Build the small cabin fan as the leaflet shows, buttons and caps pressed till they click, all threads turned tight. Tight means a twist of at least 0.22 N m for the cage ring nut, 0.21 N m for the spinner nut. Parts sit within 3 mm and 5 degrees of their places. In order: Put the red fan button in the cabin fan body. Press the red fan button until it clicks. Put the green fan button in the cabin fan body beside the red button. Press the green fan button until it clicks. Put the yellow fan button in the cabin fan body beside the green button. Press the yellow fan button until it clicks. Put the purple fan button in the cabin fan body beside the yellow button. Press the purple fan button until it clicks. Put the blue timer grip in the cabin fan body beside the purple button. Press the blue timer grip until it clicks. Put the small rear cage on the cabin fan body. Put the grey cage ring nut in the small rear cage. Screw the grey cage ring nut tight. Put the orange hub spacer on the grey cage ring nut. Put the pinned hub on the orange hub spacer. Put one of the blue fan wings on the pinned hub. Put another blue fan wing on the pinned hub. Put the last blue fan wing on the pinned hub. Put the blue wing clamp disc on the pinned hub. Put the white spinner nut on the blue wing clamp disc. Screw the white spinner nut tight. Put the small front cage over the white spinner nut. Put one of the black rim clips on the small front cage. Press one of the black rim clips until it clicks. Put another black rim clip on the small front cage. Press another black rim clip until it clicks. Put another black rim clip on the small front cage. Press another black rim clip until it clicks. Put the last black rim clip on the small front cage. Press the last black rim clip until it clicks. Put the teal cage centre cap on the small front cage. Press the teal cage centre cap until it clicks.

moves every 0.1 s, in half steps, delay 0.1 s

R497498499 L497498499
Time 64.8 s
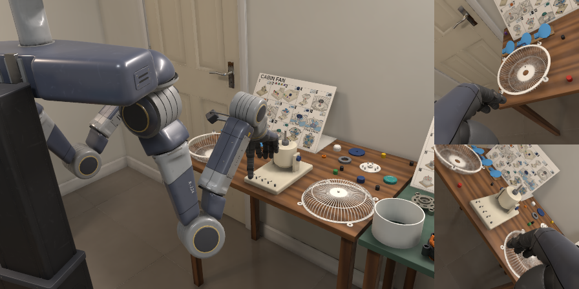C526 R517631486500600500536500593096t515488623i521606624m504606625r487607622l472604602e480639425 L447636572500600500465500407096t515512623i521394624m504394625r487393622l472396602e389631508

hold
R497502503500494500500
R498508510499488498500e501502513
R499514518497480499500e501504522
R496520526497472499500e503504527
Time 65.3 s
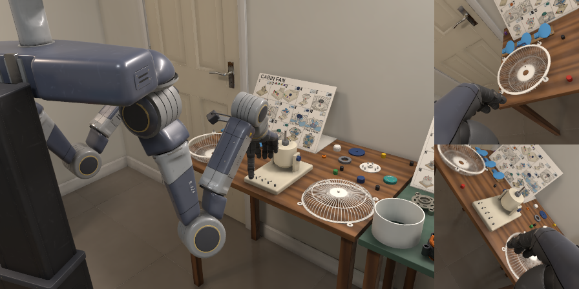C526 R518632487500600499529501596096t515488623i521606624m504606625r487607622l472604602e480640428 L447636572500600500465500407096t515512623i521394624m504394625r487393622l472396602e389631508

R495524533497466499500e502504530
R490530537497462499500e499504533
R486536539499458498500e494504536
R481540541500456500500e491506534
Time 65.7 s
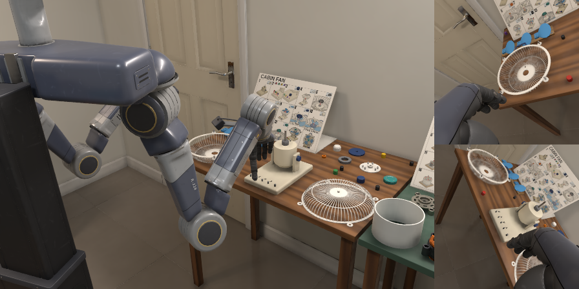C526 R516638495501600497503503600096t515488623i521606624m504606625r487607622l472604602e479641435 L447636572500600500465500407096t515512623i521394624m504394625r487393622l472396602e389631508

R475540542500456500500e490504533
R471540539502456499500e487504530
R471540533503460501500e485504526
R470536526503466503500e487504521
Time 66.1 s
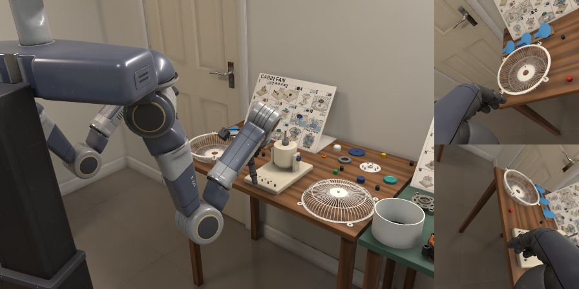C526 R511648504501600498469502595096t515488623i521606624m504606625r487607622l472604602e477642441 L447636572500600500465500407096t515512623i521394624m504394625r487393622l472396602e389631508

R474528520503472503500e489504516
R480520513503480501500e493502510
R486512508502488499500e496500506
hold
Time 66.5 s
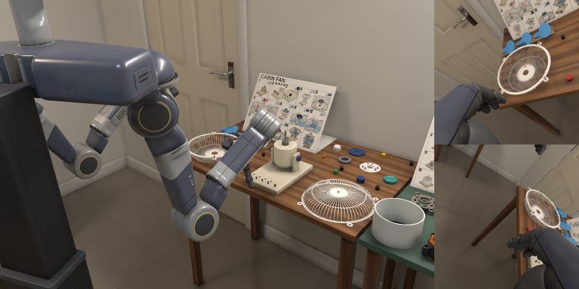C526 R507654508500600500452500588096t515488623i521606624m504606625r487607622l472604602e475642444 L447636572500600500465500407096t515512623i521394624m504394625r487393622l472396602e389631508

R497500499500500500500
hold
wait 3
R497498497
R494496496
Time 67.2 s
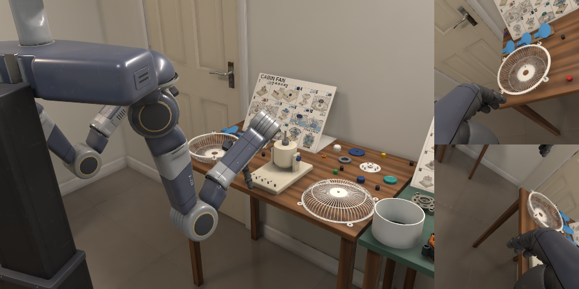C526 R506654508500600500451500587096t515488623i521606624m504606625r487607622l472604602e475642444 L447636572500600500465500407096t515512623i521394624m504394625r487393622l472396602e389631508

hold
R497498499
hold
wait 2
L496498500
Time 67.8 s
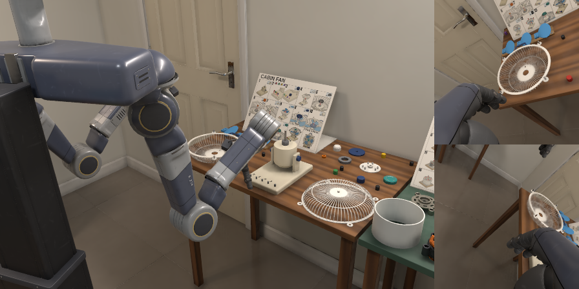C526 R506654508500600500451500587096t515488623i521606624m504606625r487607622l472604602e474642443 L447636572500600500465500407096t515512623i521394624m504394625r487393622l472396602e389631508

L493494505502502499500
L491488510504504498500e492498512
L490484513504506498500e486496517
L488482516505506498500e485496520
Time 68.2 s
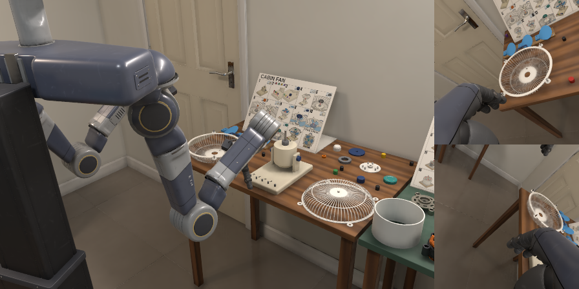C526 R506654508500600500451500587096t515488623i521606624m504606625r487607622l472604602e474642443 L445634575501600502461502408096t515512623i521394624m504394625r487393622l472396602e387631510

L483478521507508497500e481496521
L479476522507510497500e476496526
L476474524508512499500e472494530
L472472525509514500500e468494532
